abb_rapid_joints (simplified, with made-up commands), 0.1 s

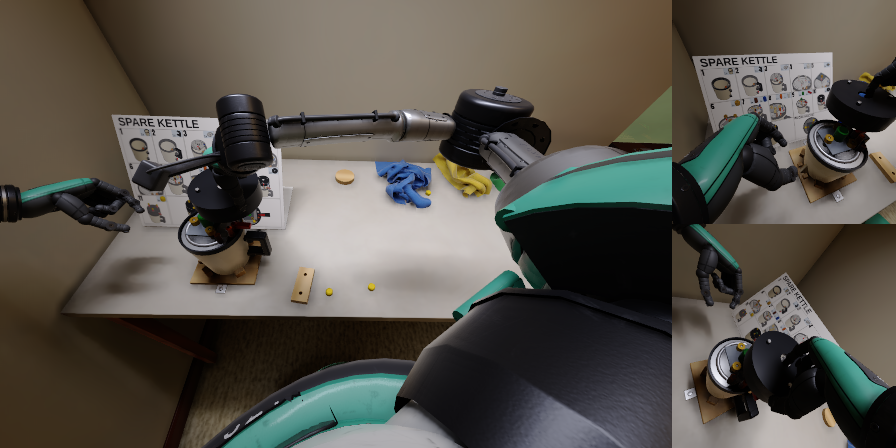R joints 81 44 -80 124 41 -82 73, 471 -55 244, 13 2 -99, 98 12 13, 32, tips 15 15 124, 15 79 125, 7 45 63, -10 43 56, -22 42 51. L joints 75 43 -77 64 127 -59 -18, 573 140 191, -37 -53 -77, -82 57 -1, 20, tips 15 -22 125, 15 -71 125, 6 -43 74, -10 -40 66, -21 -39 60. Torso joints 315. Base. Head -32 48. Camera 91 -42 566, 52 -35 -78, -53 -85 3
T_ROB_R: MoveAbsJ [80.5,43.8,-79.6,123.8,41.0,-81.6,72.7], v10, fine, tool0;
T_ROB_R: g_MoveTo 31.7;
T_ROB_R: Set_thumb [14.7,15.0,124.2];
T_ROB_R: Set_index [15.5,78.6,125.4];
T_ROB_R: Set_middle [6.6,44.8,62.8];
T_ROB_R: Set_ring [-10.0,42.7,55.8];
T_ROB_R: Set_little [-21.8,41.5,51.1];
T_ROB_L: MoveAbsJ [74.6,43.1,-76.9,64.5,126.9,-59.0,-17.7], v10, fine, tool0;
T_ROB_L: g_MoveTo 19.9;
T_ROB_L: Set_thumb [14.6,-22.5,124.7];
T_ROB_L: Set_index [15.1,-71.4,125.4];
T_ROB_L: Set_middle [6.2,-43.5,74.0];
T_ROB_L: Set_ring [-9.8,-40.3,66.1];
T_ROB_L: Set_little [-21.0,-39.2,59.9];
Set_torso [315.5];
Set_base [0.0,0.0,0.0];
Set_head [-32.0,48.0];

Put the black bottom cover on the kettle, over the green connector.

T_ROB_R: MoveAbsJ [81.5,33.9,-81.8,119.4,37.4,-92.0,83.6], v400, fine, tool0;
T_ROB_R: g_MoveTo 16.3;
T_ROB_R: Set_thumb [16.1,35.4,121.1];
T_ROB_R: Set_index [17.3,57.9,121.4];
T_ROB_R: Set_middle [6.6,44.9,62.7];
T_ROB_R: Set_ring [-10.1,43.0,55.6];
T_ROB_R: Set_little [-21.4,41.5,51.0];
T_ROB_L: MoveAbsJ [74.5,43.0,-76.8,64.4,127.0,-59.0,-17.8], v10, fine, tool0;
T_ROB_L: g_MoveTo 19.8;
T_ROB_L: Set_index [14.9,-71.1,125.3];
T_ROB_L: Set_middle [6.1,-43.6,73.8];
T_ROB_L: Set_ring [-9.8,-40.2,65.5];
T_ROB_L: Set_little [-21.6,-39.2,60.3];
Set_torso [316.4];
Set_base [0.1,0.1,0.0];
